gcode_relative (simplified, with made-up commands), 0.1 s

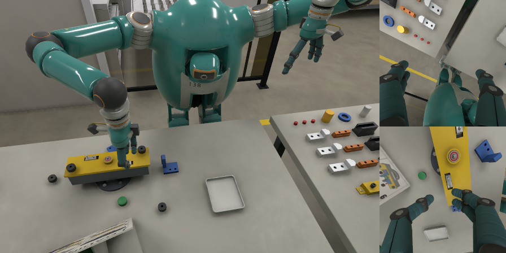R 459 -310 988, -2 1 -100, -98 18 2, 35, tips 0 -26 146, 12 25 146, -12 26 147. L 300 270 1151, 1 0 -100, 42 -91 1, 126, tips 0 75 145, 12 -74 147, -12 -74 147. Base. Camera 918 -227 1548, -70 15 -70, 19 98 2

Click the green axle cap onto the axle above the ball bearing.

T1 G91 G1 X15.5 Y-10.2 Z-12.4 A0.2 B0.2 C-10.2 S35.5
